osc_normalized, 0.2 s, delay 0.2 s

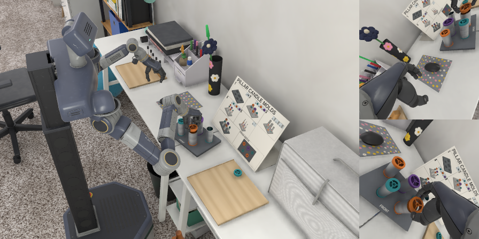R 504 -88 127, 9 -18 -98, 90 44 0, 40, tips 16 19 125, 24 75 125, 6 74 125, -10 43 56, -22 42 51. L 441 330 162, 0 -1 -100, -91 42 0, 55, tips 15 -12 125, 24 -82 125, 6 -81 125, -10 -40 66, -22 -39 59. Base. Camera -19 -1336 1323, 26 72 -65, 94 -35 -1

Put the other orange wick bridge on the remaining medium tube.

[-0.011, 0.016, -0.015, 0.000, 0.000, 0.000, 0.47, 0.000, 0.000, 0.000, 0.000, 0.000, 0.000, 0.000, 0.000, 0.000, 0.000, 0.000, 0.000, 0.000, 0.000, 0.000, 0.000, 0.000, 0.000, 0.000, 0.000, 0.000, -0.15, 0.000, 0.000, 0.000, 0.000, 0.000, 0.000, 0.000, 0.000, 0.000, 0.000, 0.000, 0.000, 0.000, 0.000, 0.000, 0.000, 0.000, 0.000]
